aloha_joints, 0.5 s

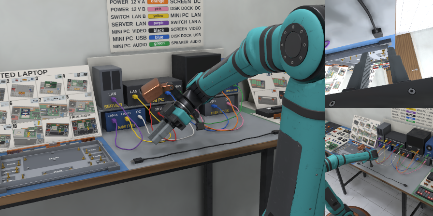R joints 10 -14 127 51 81 -111, 487 98 70, 5 77 -63, -100 6 0, 29. Camera -426 499 415, 88 -42 -24, -44 -90 -4
[0.178, -0.252, 2.210, 0.896, 1.413, -1.943, 0.26]

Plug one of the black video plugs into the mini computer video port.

[0.095, -0.244, 2.249, 0.927, 1.325, -1.933, 0.26]
